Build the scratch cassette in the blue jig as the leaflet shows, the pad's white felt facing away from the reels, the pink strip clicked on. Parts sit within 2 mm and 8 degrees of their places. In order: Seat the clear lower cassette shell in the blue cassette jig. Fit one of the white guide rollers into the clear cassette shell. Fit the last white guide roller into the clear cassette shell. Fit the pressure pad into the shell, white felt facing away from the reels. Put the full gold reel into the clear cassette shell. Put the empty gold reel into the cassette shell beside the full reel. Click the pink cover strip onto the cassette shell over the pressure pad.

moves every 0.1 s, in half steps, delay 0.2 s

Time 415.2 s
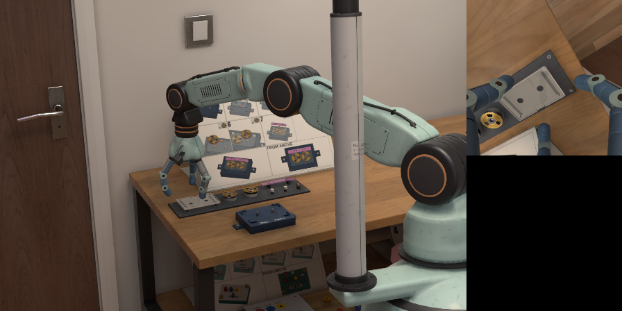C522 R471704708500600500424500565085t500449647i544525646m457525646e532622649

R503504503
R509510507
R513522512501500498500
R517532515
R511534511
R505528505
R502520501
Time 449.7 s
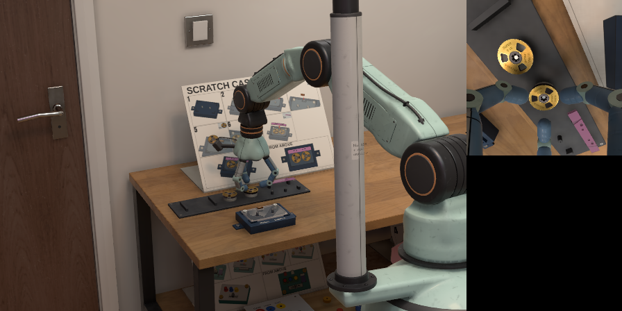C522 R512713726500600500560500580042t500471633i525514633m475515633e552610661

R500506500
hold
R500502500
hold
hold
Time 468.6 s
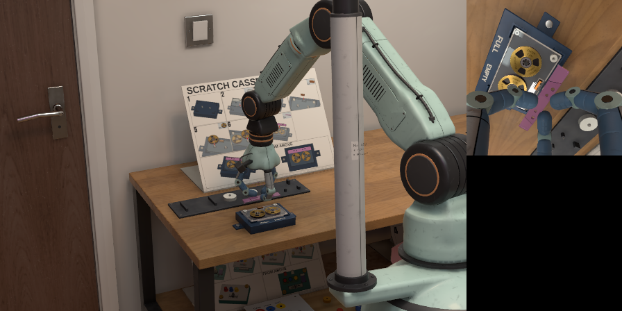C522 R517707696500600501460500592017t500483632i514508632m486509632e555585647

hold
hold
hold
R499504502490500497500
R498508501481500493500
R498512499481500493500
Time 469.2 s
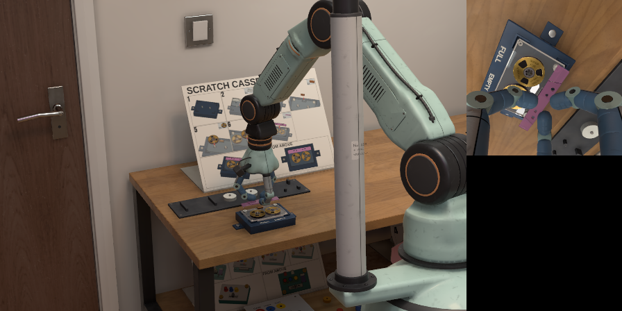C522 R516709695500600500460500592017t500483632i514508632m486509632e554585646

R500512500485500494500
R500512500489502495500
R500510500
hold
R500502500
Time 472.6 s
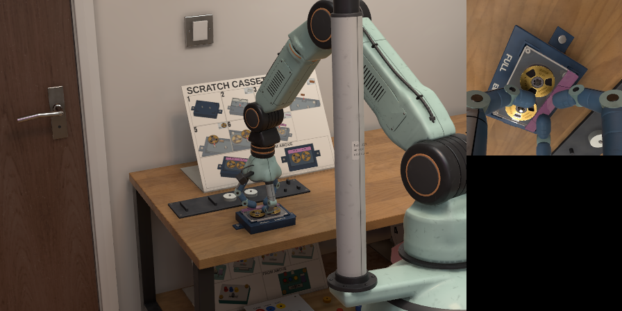C522 R517712692499600501460499592024t500480632i518509631m482509630e554585646

Ri501502504m500502505
hold
Ri501503504m499503505
Rt500497500i503505504m496505505
R501514498t500487502i516512508m484512509
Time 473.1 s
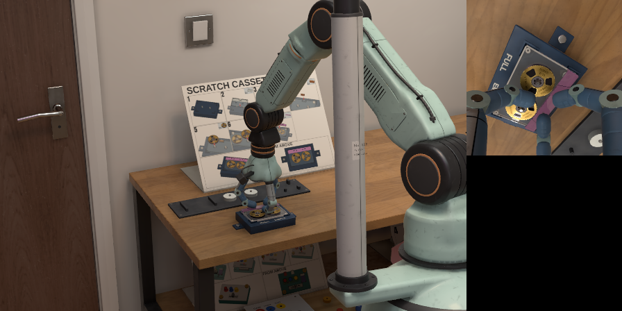C522 R518712692499600501460498592024t500480632i518509631m483509631e554585646

R501506498t500484506i522516511m478516512
R499486498498500501500t500487506i525517511m474517512
R499466498499500504500t500493504i525515509m473516510
R500454492498500514500i515508504m479512505
R501442482499500527500t500498501i497496498m499499499
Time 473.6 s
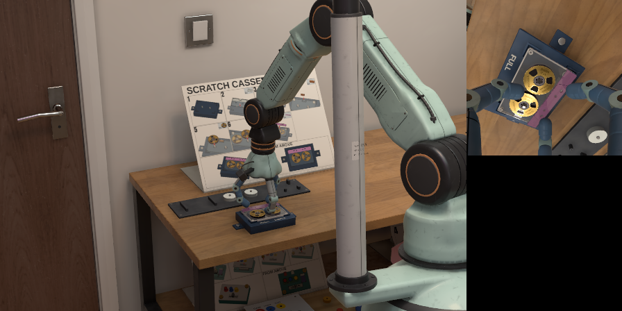C522 R517709691498600501460499591064t500464638i536523641m466522641e555583645

R501446475501500534500i490492497m510493497
R501456475501500534500t500500499i489493497m512491496
R500466477499500533500t500500499i494496498m508494497
R500472479499500533500
R500474477499498535500
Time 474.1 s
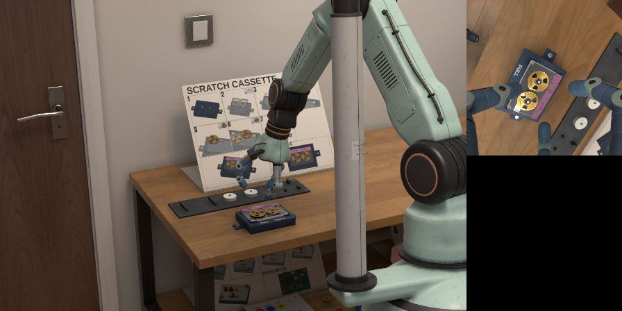C522 R516696685472596501462488591063t500462639i535520640m464521640e565571638

R499476475501498535500
R499478475501500534500
R498480477501500535500
R496482476501498535500
R496484478501498534500
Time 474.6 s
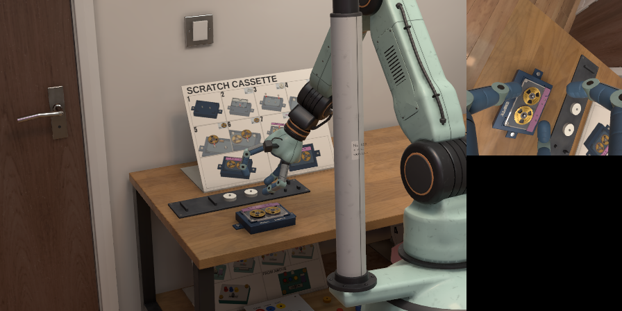C522 R515688678443582501467476591060t500462639i533519639m467519639e573565635

R498486479500500531500
R499490483499500525500
R499494489501500519500
R498496493501500513500
hold
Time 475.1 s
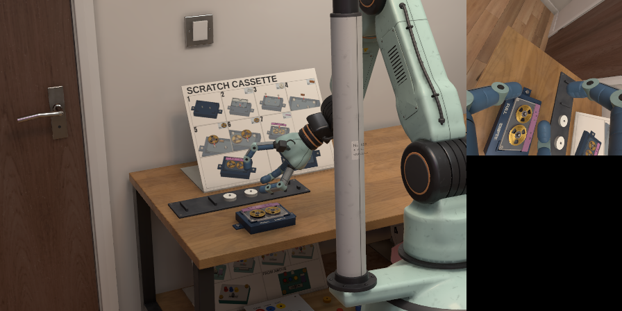C522 R513684673423563502475467591060t500462639i533519639m467519639e577566637

R501500498
hold
hold
hold
hold
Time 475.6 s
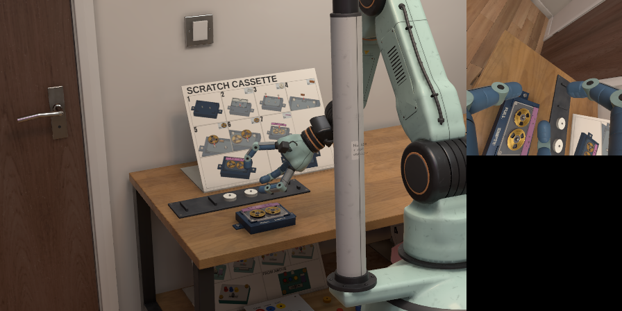C522 R513683673420560502477466591060t500462639i533519639m467519639e577567638

hold
hold
hold
hold
hold
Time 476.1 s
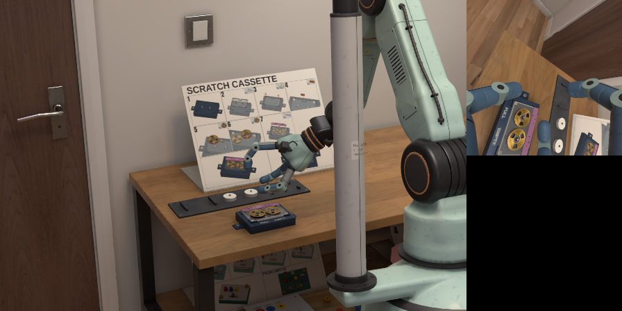C522 R513683673420560502477466591060t500462639i533519639m467519639e577567638

done
